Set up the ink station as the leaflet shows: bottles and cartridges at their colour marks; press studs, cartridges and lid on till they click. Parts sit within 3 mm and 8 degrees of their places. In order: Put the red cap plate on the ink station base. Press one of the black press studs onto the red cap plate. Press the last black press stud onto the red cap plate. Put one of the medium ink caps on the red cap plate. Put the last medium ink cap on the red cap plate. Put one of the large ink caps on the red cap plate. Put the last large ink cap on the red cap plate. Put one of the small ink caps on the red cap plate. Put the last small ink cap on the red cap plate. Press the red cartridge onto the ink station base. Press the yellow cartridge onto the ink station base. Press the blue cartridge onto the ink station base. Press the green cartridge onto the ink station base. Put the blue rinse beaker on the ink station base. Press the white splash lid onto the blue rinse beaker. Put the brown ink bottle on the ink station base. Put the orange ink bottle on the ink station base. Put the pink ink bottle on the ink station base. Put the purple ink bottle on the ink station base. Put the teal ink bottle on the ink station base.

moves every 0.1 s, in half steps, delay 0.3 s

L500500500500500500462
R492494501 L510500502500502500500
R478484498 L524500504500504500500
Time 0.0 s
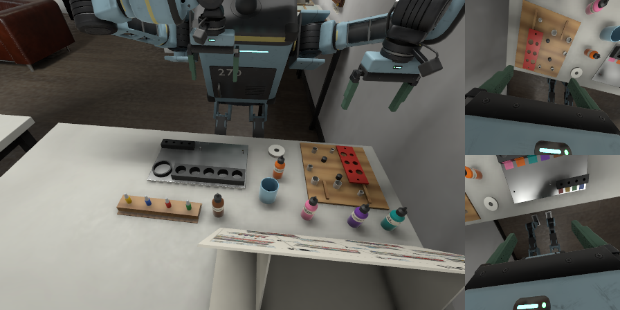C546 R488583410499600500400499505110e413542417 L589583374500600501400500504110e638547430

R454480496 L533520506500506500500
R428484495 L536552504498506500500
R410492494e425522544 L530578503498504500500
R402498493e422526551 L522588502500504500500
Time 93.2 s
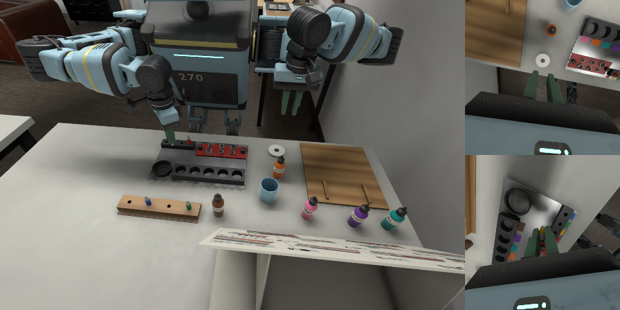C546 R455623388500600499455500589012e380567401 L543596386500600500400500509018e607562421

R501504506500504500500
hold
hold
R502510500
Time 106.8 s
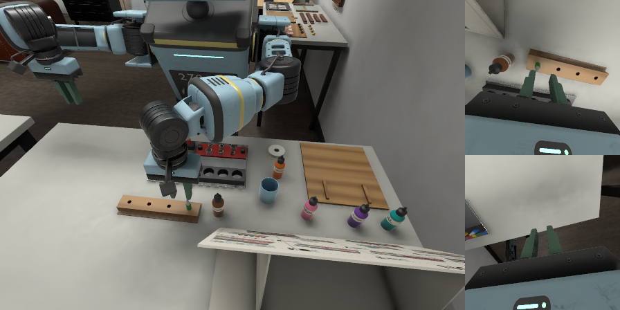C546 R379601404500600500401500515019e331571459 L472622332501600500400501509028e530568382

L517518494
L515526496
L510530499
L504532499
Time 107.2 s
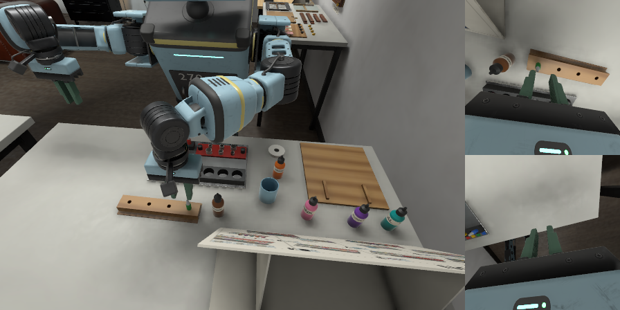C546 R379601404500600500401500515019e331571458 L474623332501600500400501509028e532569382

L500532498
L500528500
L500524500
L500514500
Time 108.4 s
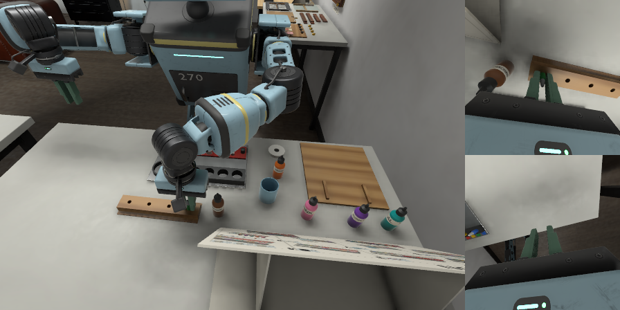C546 R379601404500600500401500515019e331571458 L475634332501600500400501509012e533574381

L500480500
L499460504
L493448519500492500500
L487452539500482500500
L479460554500472500500
L475472567500464500500
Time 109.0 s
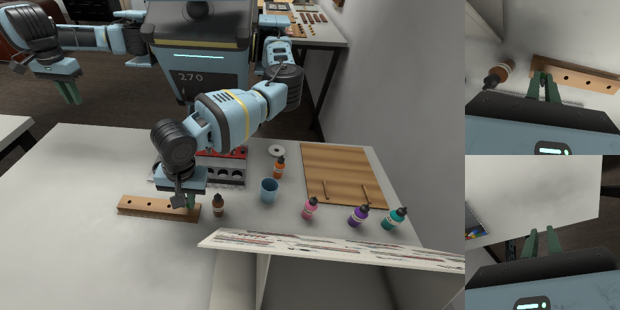C546 R379601404500600500401500515019e331571458 L475628332500600500400500508012e534571382

L474482573500462500500e516474504
L474488575502462500500
L472492573502462502500
L472498573502462502500
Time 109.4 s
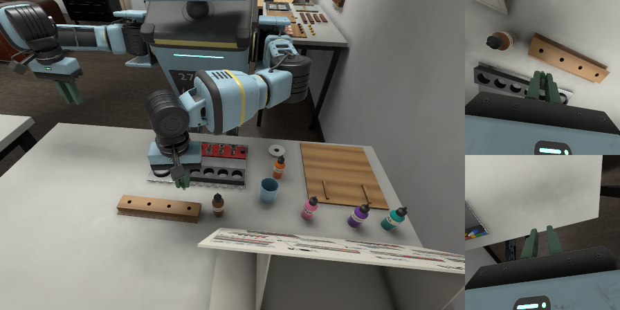C546 R379601404500600500401500515019e331571459 L470620347501600499401501483012e537565382

L472496573500462500500
L472498575500464500500
L472500575500464500500
L472502573502462500500
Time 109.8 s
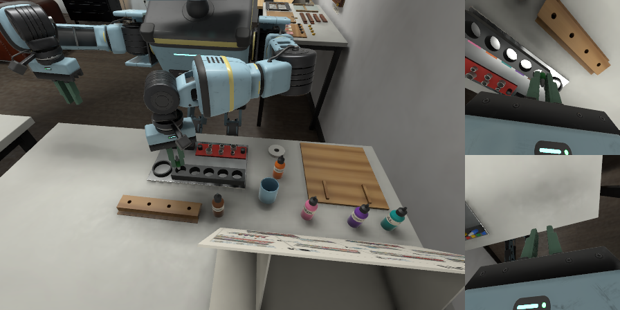C546 R379601404500600500401500515019e331571459 L465619360500600500409500459012e537562383

L472502573502462500500e477482505
L472504573502462500500
L472508573500462500500
L475512571500464500500
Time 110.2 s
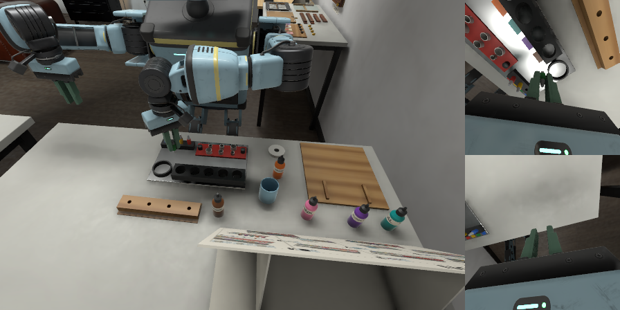C546 R379601404500600500401500515019e331572458 L459619376500600500423500436012e534559383

L480520558500470500500
L485524538500480502500
L491516519502490502500
hold
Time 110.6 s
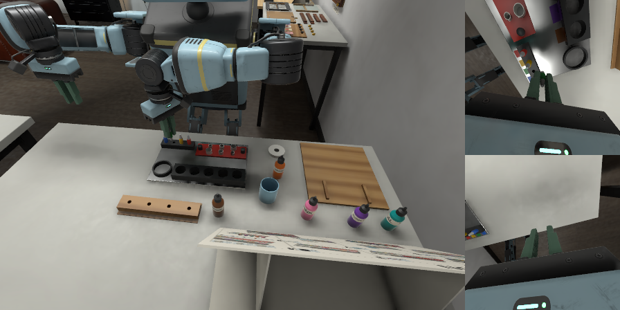C546 R379601404500600500401500515019e331572458 L453621392501600500443500418012e527558384

hold
Re499490504 L506510499
L510518499
L510522497
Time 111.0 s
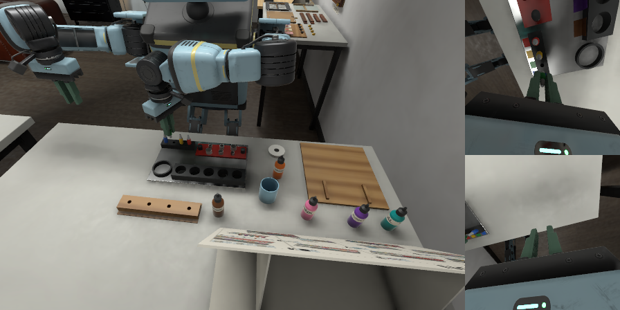C546 R379601404500600500401500515019e331572458 L452624395500600500449500414012e526559384

L508524497
L504518497
L502514498
L502510500
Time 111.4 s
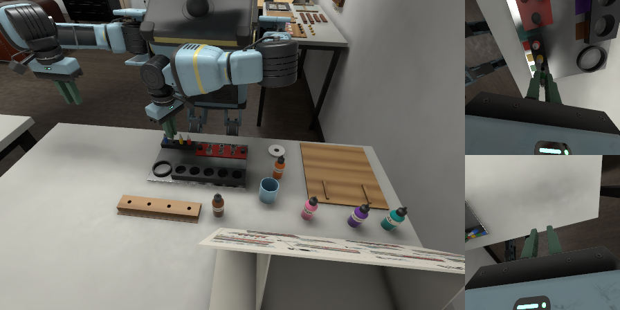C546 R379601404499600500401499515019e331571459 L453628395500600500449500414012e528560384

hold
L502504498
hold
L502504498498500498500
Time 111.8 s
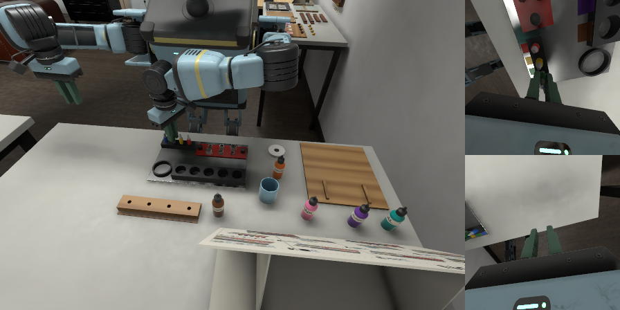C546 R379601404500600500401500515019e331571459 L454630395499600500449500414012e528561383

L502510498
L502516498
R500500498 L502520498
L502520498
L502524498
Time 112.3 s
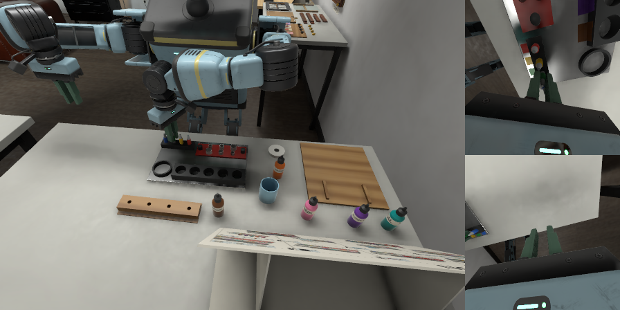C546 R379601404500600500401500515019e331571459 L454631395500600500449500414012e528562383

L502524498
hold
hold
hold
